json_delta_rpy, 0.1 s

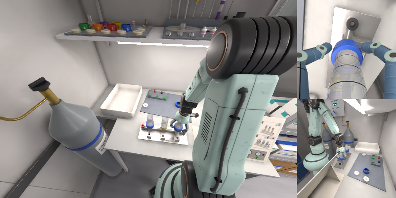R 260 -192 110, 0 0 -100, -58 81 0, 63, tips 0 -39 147, 34 20 147, -34 20 147. Base. Camera 40 170 724, 63 -35 -69, -48 -87 0

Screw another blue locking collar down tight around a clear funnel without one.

{"arm": {"grip": 0.35, "thumb": {"thumb_x": 0.0, "thumb_y": 2.3, "thumb_z": 0.0}, "index": {"index_x": 1.0, "index_y": 0.3, "index_z": -0.1}}}
